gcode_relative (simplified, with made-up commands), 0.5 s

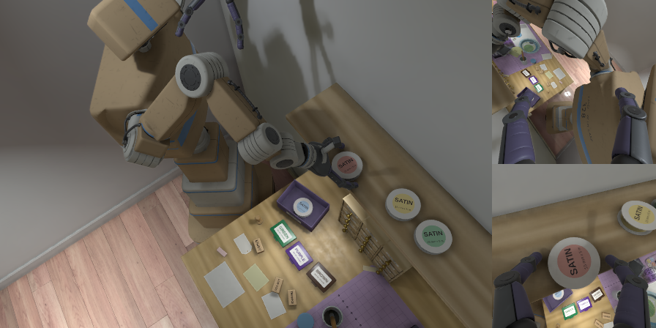R 557 -310 588, 69 15 -71, 21 -98 0, 102, tips 0 -60 146, 0 59 147. L 237 -86 863, -30 -64 -71, -94 6 34, 126, tips 0 75 146, 0 -74 147. Camera 446 -732 1518, -16 42 -89, 99 3 -16

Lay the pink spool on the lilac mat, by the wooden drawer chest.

T1 G91 G1 X0.0 Y0.0 Z0.0 A0.0 B0.0 C0.0 S84.0
T1 M100 (thumb) 0.0 9.0 0.0
T1 M100 (index) 0.0 -10.1 -0.1
